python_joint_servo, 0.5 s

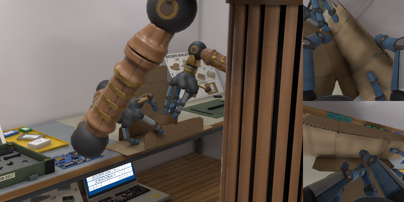R joints 51 43 -66 95 53 -95 -46, 724 -242 905, 14 30 -95, 28 90 32, 0, tips 0 28 160, 31 4 189, -1 36 190, -32 -2 190. L joints 44 31 -76 97 61 -62 47, 684 -60 873, 22 -73 -65, -97 -25 -5, 149, tips 0 84 179, 85 0 179, -1 -84 179, -74 0 179. Torso joints 400. Base. Camera -886 924 1412, 82 -53 -23, -54 -84 1
right.servo_j([0.890, 0.745, -1.144, 1.662, 0.933, -1.666, -0.796])
right.gripper.move(0.000)
right.move_thumb(0.000, 0.028, 0.160)
right.move_index(0.031, 0.004, 0.189)
right.move_middle(-0.001, 0.036, 0.190)
right.move_ring(-0.032, -0.002, 0.190)
left.servo_j([0.769, 0.546, -1.330, 1.686, 1.068, -1.089, 0.814])
left.gripper.move(0.149)
left.move_thumb(0.000, 0.084, 0.179)
left.move_index(0.085, 0.000, 0.179)
left.move_middle(-0.001, -0.084, 0.179)
left.move_ring(-0.074, 0.000, 0.179)
torso.move(0.400)
base.move(0.000, 0.000, 0.000)

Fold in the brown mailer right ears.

right.servo_j([0.911, 0.937, -1.127, 1.416, 1.104, -1.659, -1.385])
right.move_thumb(0.000, 0.029, 0.159)
right.move_index(0.032, 0.005, 0.189)
right.move_middle(-0.001, 0.032, 0.190)
right.move_ring(-0.032, 0.003, 0.190)
left.servo_j([0.768, 0.536, -1.333, 1.658, 1.086, -1.079, 0.785])
left.gripper.move(0.134)
left.move_thumb(0.000, 0.082, 0.179)
left.move_middle(0.000, -0.081, 0.179)
left.move_ring(-0.131, 0.004, 0.163)
torso.move(0.399)
